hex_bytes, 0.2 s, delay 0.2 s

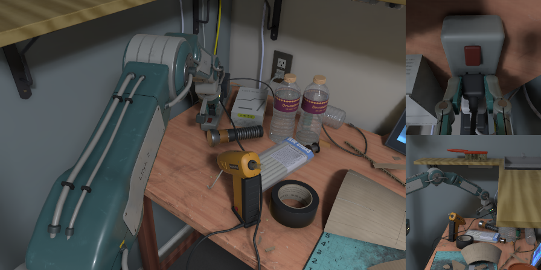R 26 571 900, 11 90 41, -97 2 22, 21. Base. Camera 617, 0 59 81, 100 0 0

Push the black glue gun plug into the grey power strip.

7D87FE7B4800800800D4E7FF805800
